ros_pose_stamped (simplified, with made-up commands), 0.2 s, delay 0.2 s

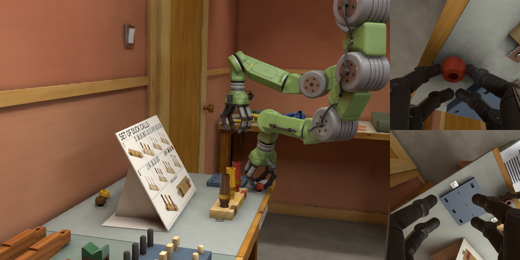R 490 -307 1018, 0 0 -100, -87 50 0, 46, tips 18 -31 147, 18 31 147, -18 31 146, -18 -31 147. L 379 -169 848, 19 -32 -93, 87 50 0, 29, tips 19 20 147, 18 -25 147, -18 -8 143, -18 9 143. Base. Camera 156 1535 1301, 26 -95 -15, -96 -26 3
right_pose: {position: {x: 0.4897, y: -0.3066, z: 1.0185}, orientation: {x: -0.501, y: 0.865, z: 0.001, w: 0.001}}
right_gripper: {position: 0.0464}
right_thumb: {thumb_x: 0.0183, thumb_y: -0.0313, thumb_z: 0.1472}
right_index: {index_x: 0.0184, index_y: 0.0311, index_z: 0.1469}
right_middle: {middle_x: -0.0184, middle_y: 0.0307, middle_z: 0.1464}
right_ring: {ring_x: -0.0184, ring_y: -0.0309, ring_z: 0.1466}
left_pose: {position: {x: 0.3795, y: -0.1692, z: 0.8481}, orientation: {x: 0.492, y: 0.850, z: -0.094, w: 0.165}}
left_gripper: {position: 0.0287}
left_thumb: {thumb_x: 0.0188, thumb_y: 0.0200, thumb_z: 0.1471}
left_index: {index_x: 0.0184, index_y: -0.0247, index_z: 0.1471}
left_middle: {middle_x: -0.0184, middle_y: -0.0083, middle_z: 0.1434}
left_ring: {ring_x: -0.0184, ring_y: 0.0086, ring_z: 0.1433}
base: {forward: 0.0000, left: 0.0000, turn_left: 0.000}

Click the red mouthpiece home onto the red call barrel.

right_pose: {position: {x: 0.4897, y: -0.3065, z: 1.0185}, orientation: {x: -0.501, y: 0.865, z: 0.001, w: 0.000}}
right_gripper: {position: 0.0465}
right_thumb: {thumb_x: 0.0183, thumb_y: -0.0318, thumb_z: 0.1471}
right_index: {index_x: 0.0184, index_y: 0.0318, index_z: 0.1468}
right_middle: {middle_x: -0.0184, middle_y: 0.0305, middle_z: 0.1467}
left_pose: {position: {x: 0.3879, y: -0.1638, z: 0.8927}, orientation: {x: 0.481, y: 0.856, z: -0.092, w: 0.166}}
left_gripper: {position: 0.0130}
left_thumb: {thumb_x: 0.0188, thumb_y: 0.0010, thumb_z: 0.1402}
left_index: {index_x: 0.0184, index_y: 0.0033, index_z: 0.1361}
left_middle: {middle_x: -0.0184, middle_y: 0.0046, middle_z: 0.1367}
left_ring: {ring_x: -0.0184, ring_y: -0.0043, ring_z: 0.1366}
base: {forward: -0.0001, left: 0.0000, turn_left: 0.000}
